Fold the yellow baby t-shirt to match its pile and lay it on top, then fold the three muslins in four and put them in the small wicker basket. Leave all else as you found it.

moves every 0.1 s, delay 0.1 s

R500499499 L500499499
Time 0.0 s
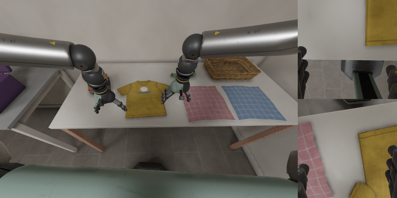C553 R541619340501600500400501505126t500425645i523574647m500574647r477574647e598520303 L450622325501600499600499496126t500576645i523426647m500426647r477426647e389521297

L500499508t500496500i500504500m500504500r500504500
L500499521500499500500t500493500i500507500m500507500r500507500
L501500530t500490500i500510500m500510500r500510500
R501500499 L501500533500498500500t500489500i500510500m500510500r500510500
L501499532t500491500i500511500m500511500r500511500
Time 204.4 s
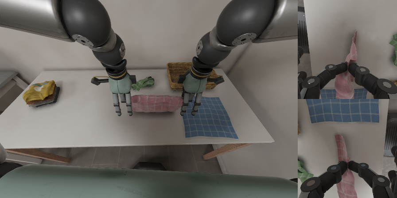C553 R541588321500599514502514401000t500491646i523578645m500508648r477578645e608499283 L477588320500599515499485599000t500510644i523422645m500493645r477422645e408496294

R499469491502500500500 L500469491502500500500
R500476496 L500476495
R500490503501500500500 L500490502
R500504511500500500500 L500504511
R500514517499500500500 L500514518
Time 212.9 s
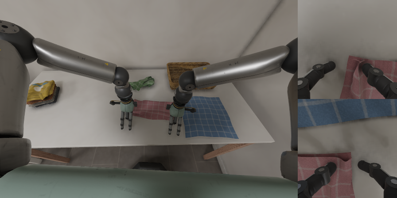C553 R540645324500600501489501401035t500472645i523603629m500525646r477601631e599532307 L472645331500600501511499599044t500534645i523398629m500472647r477398629e414531315

R500469499499500500500 L501469499m500502500e498480493
R500481499r500503497 L500481499499500500500t500496500
L500493500
hold
hold
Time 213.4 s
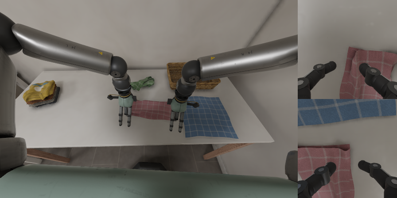C553 R539635325500600500489500401036t500472645i523603629m500526646r477601631e600525304 L472635332500600500511500599037t500529645i523398629m500474647r477398629e412523313

hold
hold
R500499498
hold
hold
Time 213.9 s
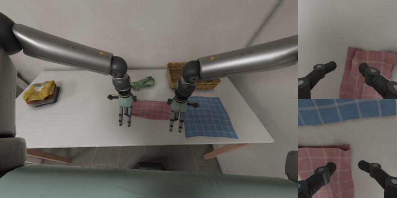C553 R539635324500600500489500401036t500472645i523603629m500526646r477601631e600525304 L472635332500600500511500599037t500528645i523398629m500474647r477398629e412523312

R497498499500507500500t500498500m500502500 L503498505500507500500t500501500m500498500
R495497498500514500500 L507497512500514500500
R494497498500516500500 L508497514500516500500
R494498498500517500500 L507497514500516500500
R493497498500517500500 L507497514500517500500
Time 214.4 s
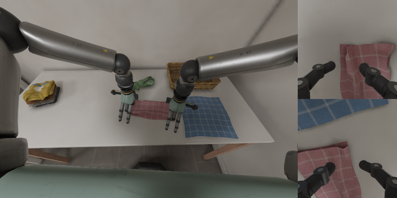C553 R537634324500600500470500405039t500470645i523603629m500527646r477601631e599526305 L475634337500600500530500595039t500529645i523398629m500472647r477398629e416522313

R494496498500516500500e494498502 L507497514500517500500
R494497498500516500500 L508496514500517500500
R494497499500517500500 L507496514500516500500
R494497498500517500500 L507497514501516500500
R494497498500517500500 L508497515501517500500
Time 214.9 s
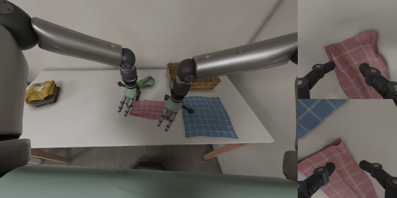C553 R534633324500600500441500419040t500470645i523603629m500528646r477601631e597526306 L479633345500600500559500581039t500529645i523398629m500472647r477398629e422521315

R494497498500516500500 L508496514500516500500e510504504
R494497498499516500500 L507496514500516500500e511507505
R493497498499516500500 L507498514500516500500
R493498499500516500500 L508498512500516500500
R489501501502516500500 L512500508500516500500
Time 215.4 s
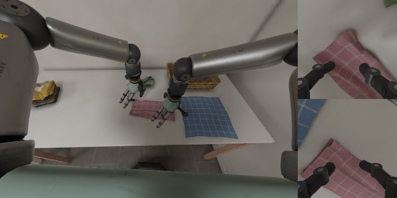C553 R530632323500600500419500441040t500470645i523603629m500528646r477601631e595527307 L483632354500600500581500559039t500529645i523398629m500472647r477398629e428522316

R484504502504515501500 L517503503500515499500
R482505503504515501500 L520506501499515499500
R482506504504515500500 L520507500499515499500
R482506505504515500500e480504508 L519506500499515499500
R482506503504514501500 L519506500499515499500e517513505
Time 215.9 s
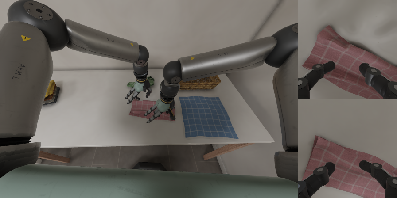C553 R522634325500600506405502467040t500470645i523603629m500528646r477601631e588530311 L493634356501600498594500533039t500529645i523398629m500472647r477398629e438523318

R482505503504514501500 L520506500500515500500e518513504
R482506504504515500500 L520506501500515500500
R482506504504515500500 L520505501499515499500
R482506504504515501500 L520505501499515499500
R482506503504515500500 L520506500499515499500
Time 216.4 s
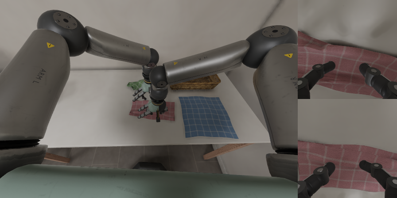C553 R512638328502599513400503495040t500470645i523603629m500528646r477601631e576533315 L504638357501600496600499505039t500529645i523398629m500472647r477398629e448527319

R483505503504514500500 L518505500499514499500
R489503501503508500500 L511503500500508499500
R496501500501503500500
L500499499500500500500
hold
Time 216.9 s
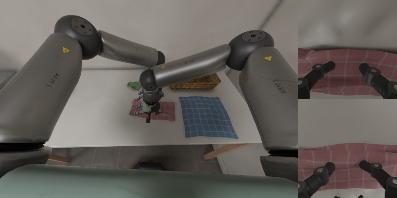C553 R507640330505598517401503512040t500470645i523603629m500528646r477601631e568536316 L510640357502600495599498488039t500529645i523398629m500472647r477398629e457529319

hold
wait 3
R500499500
hold
hold
R500499499
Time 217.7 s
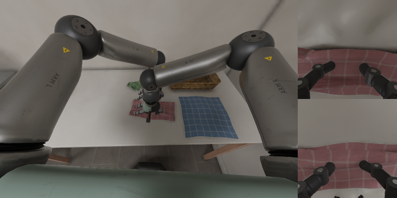C553 R507640330505598517401503512040t500470645i523603629m500528646r477601631e568536316 L510640357501600494599498488039t500529645i523398629m500472647r477398629e457529319

hold
R500502499501500500500 L499502499
R500507501 L499507499
R500511502501500500500 L499512500e503515503
R500513502502500500500 L500512500499500500500e502519504
R500513502 L500512500
R500512502502500500500 L500512500
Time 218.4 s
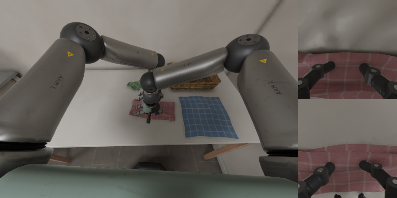C553 R507645331505598519401503512040t500470645i523603629m500528646r477601631e567539317 L510645357501600494599498488039t500529645i523398629m500472647r477398629e457534320

R500510501 L500510499
R500505499 L500506498
R500502499 L500502499500500500500
R500502499 L500502499
R500502499
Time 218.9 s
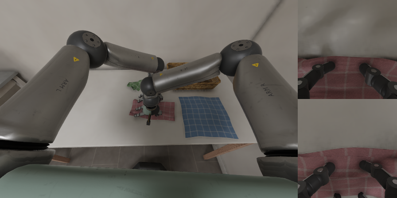C553 R507649332505598521401503512039t500470645i523603629m500527646r477601631e566542317 L510649358501600493599498489039t500529645i523398629m500472646r477398629e458538321

Rm500501501 L500502499
Rt500501500m500500501r500502498 Lt500499500m500501501
Rt500502500m500497500 Lt500497499m500503500
Rt500507498i500498502m500491498r500499500 Lt500493498i500504503m500509498r500503503
Rt500511497i500494505m500485496r500497503 Lt500489497i500506505m500515496r500506505
Rt500511497i500493506m500485496r500494505 Lt500489497i500506505m500515496
